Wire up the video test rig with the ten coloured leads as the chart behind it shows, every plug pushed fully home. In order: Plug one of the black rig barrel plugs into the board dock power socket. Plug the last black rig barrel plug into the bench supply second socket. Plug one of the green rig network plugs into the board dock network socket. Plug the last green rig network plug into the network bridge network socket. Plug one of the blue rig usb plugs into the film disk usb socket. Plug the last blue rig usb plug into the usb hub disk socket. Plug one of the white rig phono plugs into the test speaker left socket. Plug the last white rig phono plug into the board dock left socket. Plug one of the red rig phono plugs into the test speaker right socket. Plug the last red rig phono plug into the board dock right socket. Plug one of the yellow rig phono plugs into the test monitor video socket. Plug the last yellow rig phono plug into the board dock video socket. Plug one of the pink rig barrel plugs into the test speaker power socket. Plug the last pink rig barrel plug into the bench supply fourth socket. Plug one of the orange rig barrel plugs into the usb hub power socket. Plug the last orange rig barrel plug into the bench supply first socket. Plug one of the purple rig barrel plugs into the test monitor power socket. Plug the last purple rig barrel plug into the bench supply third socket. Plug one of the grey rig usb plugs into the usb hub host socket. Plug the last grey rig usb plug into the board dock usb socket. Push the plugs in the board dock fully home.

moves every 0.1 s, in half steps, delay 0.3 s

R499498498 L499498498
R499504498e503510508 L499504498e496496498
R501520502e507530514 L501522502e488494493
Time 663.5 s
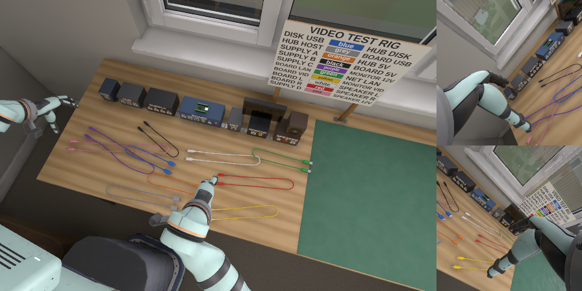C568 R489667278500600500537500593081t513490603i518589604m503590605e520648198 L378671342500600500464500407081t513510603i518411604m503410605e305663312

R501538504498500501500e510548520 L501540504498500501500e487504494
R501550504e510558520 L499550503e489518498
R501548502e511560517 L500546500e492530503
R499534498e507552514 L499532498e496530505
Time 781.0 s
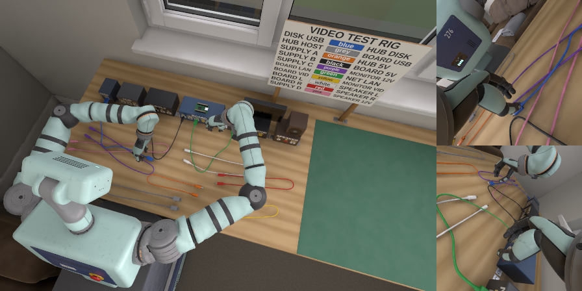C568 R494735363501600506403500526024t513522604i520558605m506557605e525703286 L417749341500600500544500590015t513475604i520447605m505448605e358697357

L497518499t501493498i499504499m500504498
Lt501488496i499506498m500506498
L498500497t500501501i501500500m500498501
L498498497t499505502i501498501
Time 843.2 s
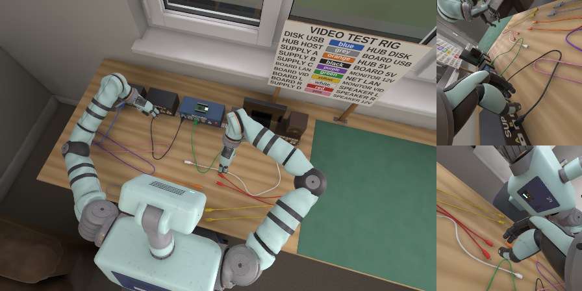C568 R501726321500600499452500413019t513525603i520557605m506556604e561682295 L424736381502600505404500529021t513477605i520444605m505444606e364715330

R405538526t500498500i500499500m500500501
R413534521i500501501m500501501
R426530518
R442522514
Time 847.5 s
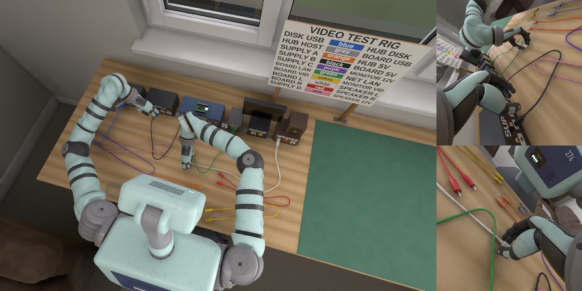C568 R466755334500600501473501404015t514525606i520553605m506552605e524696312 L424736381502600505404500529021t513477605i520444605m505444606e364715330

Rt499504499i500494500m500499500
Rt499507498i500497500m500498499
Rt500515495i499496498m499495497
Rt501522493i498494497m499491496
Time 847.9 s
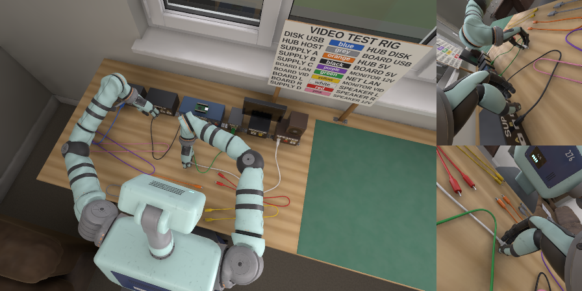C568 R466755334500600501473501404008t513528606i520548606m506548606e524696312 L424736381502600505404500529021t513477605i520444605m505444606e364715330

R498500494t502526490i498491496m499489495
R496488483
R496474469
R493474449
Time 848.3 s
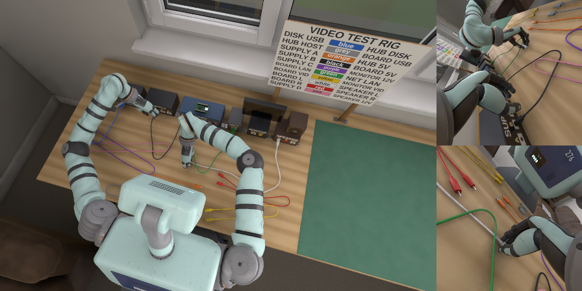C568 R466755334500600501473501404005t513530606i520547606m505548606e524696312 L424736381502600505404500529021t513477605i520444605m505444606e364715330

R490480433
R492466441
R498444463498506501500
R509446503498528501500
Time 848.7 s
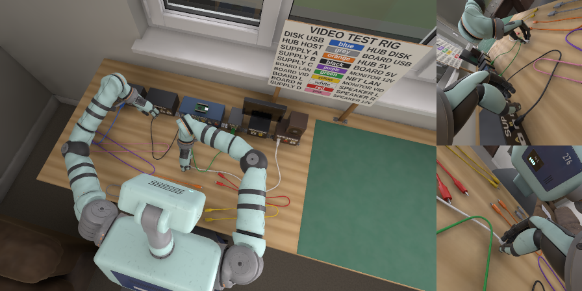C568 R464751325500600501473501404005t513530606i521547606m506548606e529695311 L424735381502600505404500529021t513477605i520444605m505444606e364715330

R523458540498550501500
R534468559498564501500
R535476565501570502500
R535484565501570502500
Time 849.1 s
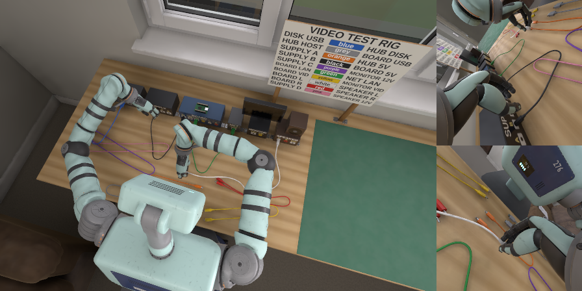C568 R465741322500600501459501409005t513530606i521547606m506548606e536692309 L424735381502600505404500529021t513477605i520444605m505444606e364715330

R535492565501570502500
R534500566503570501500
R534508566502570499500
R534514564501568502500
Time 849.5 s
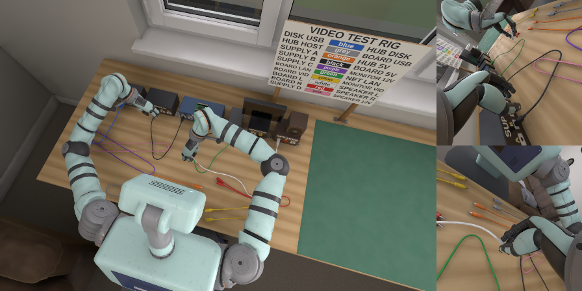C568 R472737337499600501419500442005t513530606i521547606m506549606e546693306 L424736381502600505404500529021t513477605i520444605m505444606e364715330

R533520562503566501500
R530526557503556501500
R525532548503542501500
R517534537502524499500
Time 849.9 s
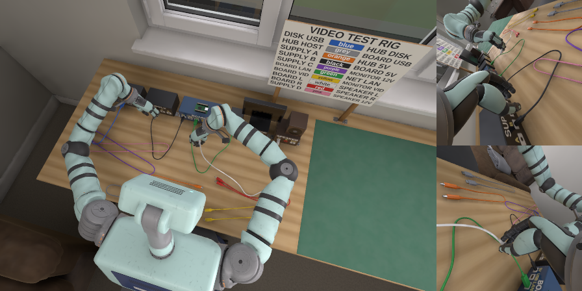C568 R479740352500600501400500491005t513530606i521547606m506549606e552696303 L424736381502600505404500529021t513477605i520444605m505444606e364715330

R509532525502510499500
R503518512
hold
hold
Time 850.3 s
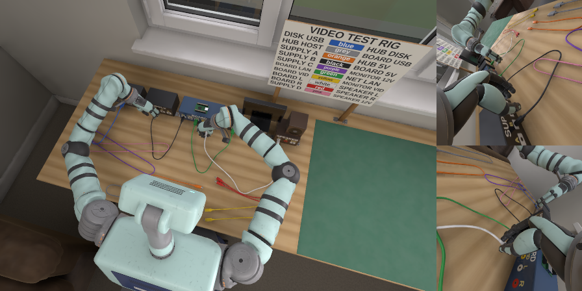C568 R484747363500600501402500518005t513530606i521547606m506549606e552701303 L424736381502600505404500529021t513477605i520444605m505444606e364715330

R501498494
hold
hold
hold
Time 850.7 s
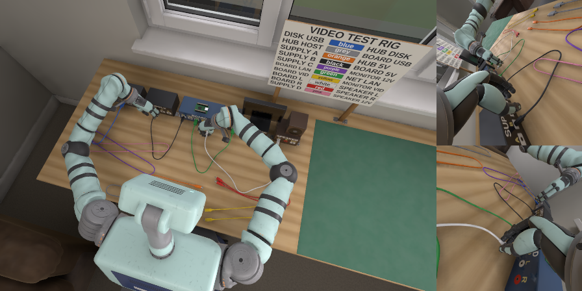C568 R484749364501600502402500519005t513530606i521547606m506549606e552701303 L424735381502600505404500529021t513477605i520444605m505444606e364715330

R503498512497500502500
R503498527494500502500
R504498528494500502500
R505498523
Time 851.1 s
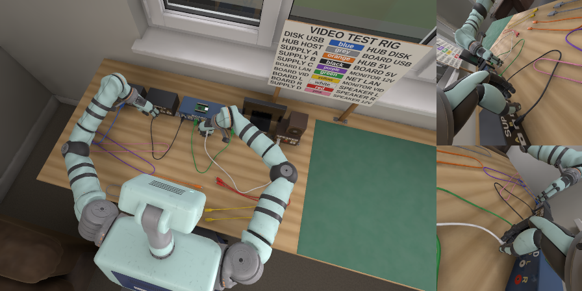C568 R484749365500600501402500519005t513530606i521547606m506549606e550701304 L424735381502600505404500529021t513477605i520444605m505444606e364715330

R505496516500500500500
R505496511
R507496510
R511496510
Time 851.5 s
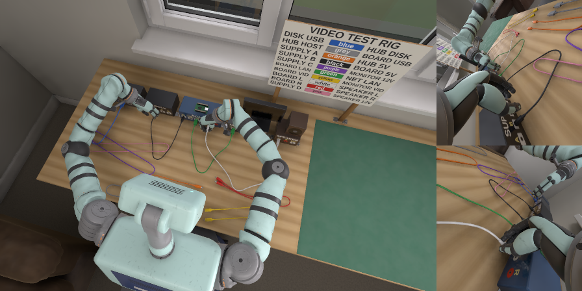C568 R485749371499600497402500519005t513530606i521547606m506549606e545702307 L424736381502600505404500529021t513477605i520444605m505444606e364715330

R509498511
R508498512
R511498510
hold
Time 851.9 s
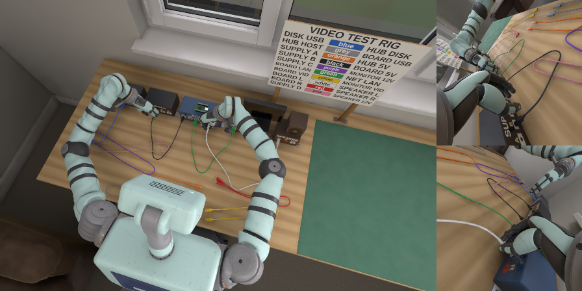C568 R486749373499600497402500518005t515532605i521548606m506549607e542702307 L423735380502600506404500529021t513477605i520444605m505444606e364715330

R509496506
R503494505
R501496504
R501500504
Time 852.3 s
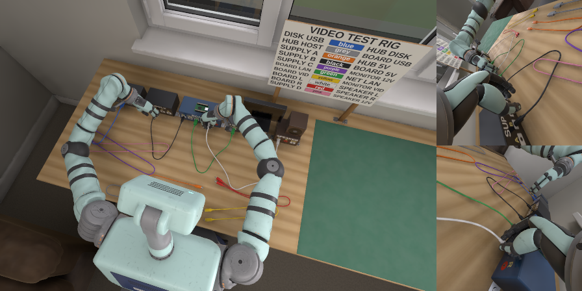C568 R486749374499600497402500518004t515533605i522549606m506550607e541702308 L424736381502600505404500529021t513477605i520444605m505444606e364715330

R505502504
R508502505
R509500506
R508498505
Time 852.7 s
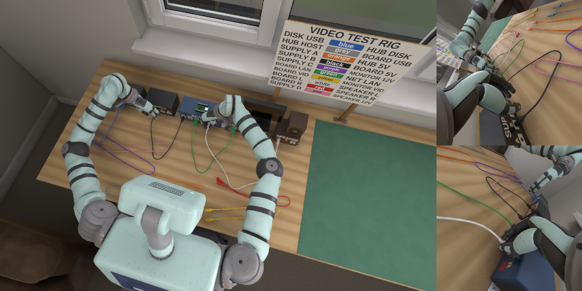C568 R486749374499600497402500518004t516532605i522549606m506550607e541702308 L424735380502600506404500529021t513477605i520444605m505444606e364715330

R504498499
R503498493
R503498493
hold
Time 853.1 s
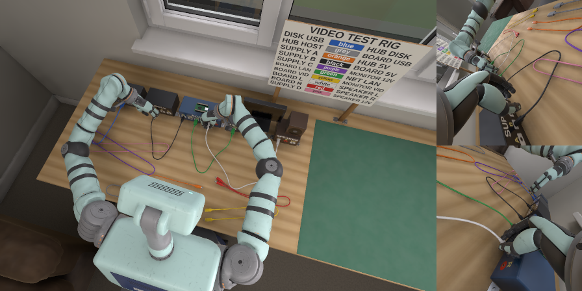C568 R486749374499600497402500518004t515532605i522549606m506550607e541702308 L424735381502600505404500529021t513477605i520444605m505444606e364715330

hold
hold
Rt500514494i497493497m499491495
Rt499501498i499500498m499499497
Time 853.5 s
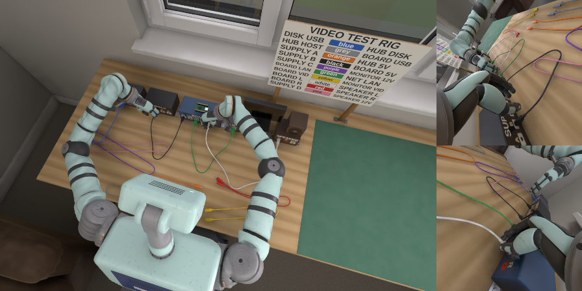C568 R486749374499600498402500519004t514533605i521549606m506550607e542702308 L424736381502600505404500529021t513477605i520444605m505444606e364715330

Rt498492499i499506499m499505498
Rt499490500i500506500m500505499
R501496497t499490500i500506500m500505500
Rt500495500i499503500m500502500
Rt500499500
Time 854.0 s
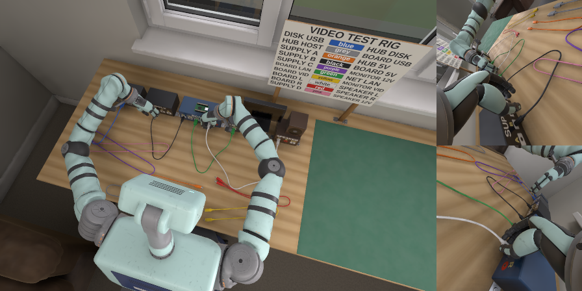C568 R486749374499600498402500519014t513527604i520553605m505554605e542702307 L424736381502600505404500529021t513477605i520444605m505444606e364715330

R499494496
R500478493i500499500
R497460488502502499500
R485450477506506498500
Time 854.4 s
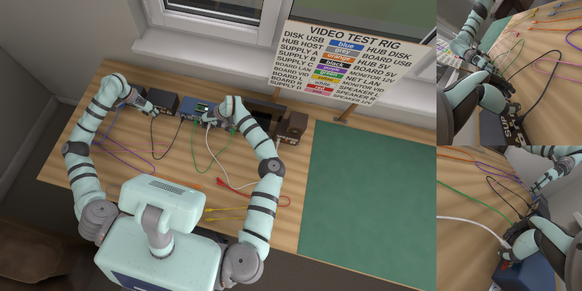C568 R486749374499600498402500519021t513522604i520556605m505556605e542701307 L424736381502600505404500529021t513477605i520444605m505444606e364715330

R475450466511508498500
R474458464511508498500
R479468471509508499500
R488482482
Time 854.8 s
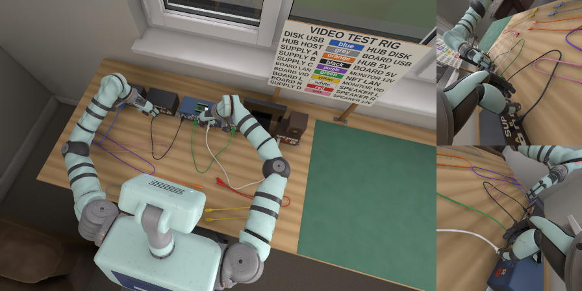C568 R483740370501600502403500523020t513523605i520555605m505556605e547696305 L424736381502600505404500529021t513477605i520444605m505444606e364715330

hold
hold
hold
hold
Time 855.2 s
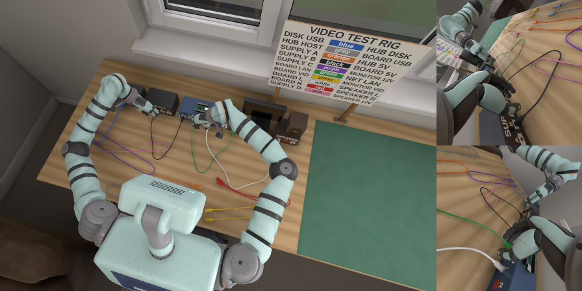C568 R480736366502600506403500526020t513523605i520555605m505556605e550693304 L424736381502600505404500529021t513477605i520444605m505444606e364715330

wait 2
R507500478500488500500
R515502454500472500500
R524504431497458499500
R530506414496446501500
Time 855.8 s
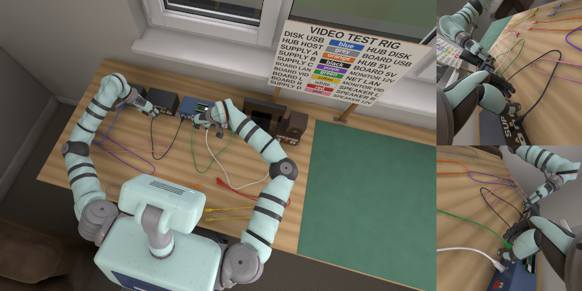C568 R480736365502600506403500525020t513523605i520555605m505556605e551693303 L424736381502600505404500529021t513477605i520444605m505444606e364715330

R533508397494436499500
R535510389494430499500
R537510385494426499500
R537510385494426499500
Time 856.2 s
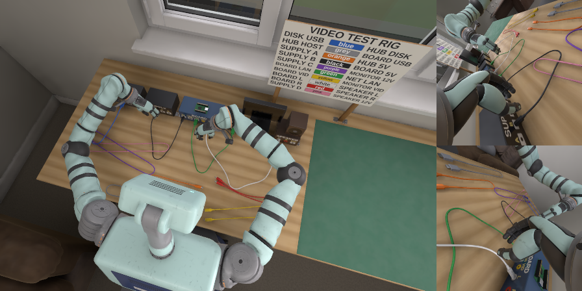C568 R485738350500600505401500490020t513523605i520555605m505556605e560695298 L424736381502600505404500529021t513477605i520444605m505444606e364715330

R533508397493434497500
R529508409495442496500
R522506428496454498500
R517502449496468498500
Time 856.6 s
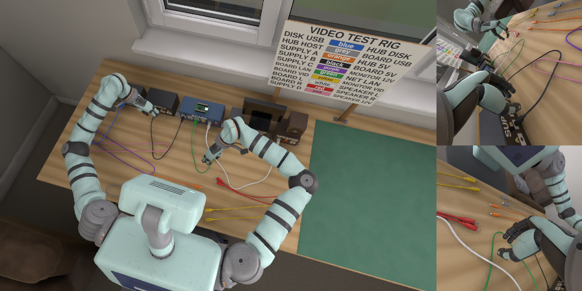C568 R494740325499600503420501440020t513523605i520555605m505556605e567693293 L424736381502600505404500529021t513477605i520444605m505444606e364715330

R510500472497482499500
hold
hold
hold
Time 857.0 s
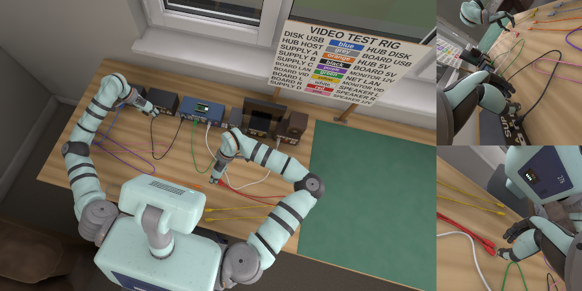C568 R498742312500600501441501419020t513523605i520555605m505556605e569692291 L424736381502600505404500529021t513477605i520444605m505444606e364715330

hold
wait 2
R504510502
R510524508500502500500
R514530510
